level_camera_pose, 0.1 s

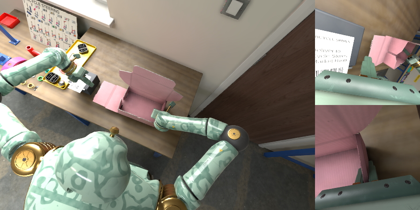R 107 838 282, 6 87 48, 94 12 -32, 8. L -290 761 409, 52 84 -18, 79 -55 -27, 0. Base. Camera 1641, 9 93 37, 99 -10 0
R527710321506587548594512468008 L428690352552584482579445473000 B500500500

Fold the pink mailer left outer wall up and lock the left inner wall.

R527710321498585553593521469000 L430693352553583481578444473000
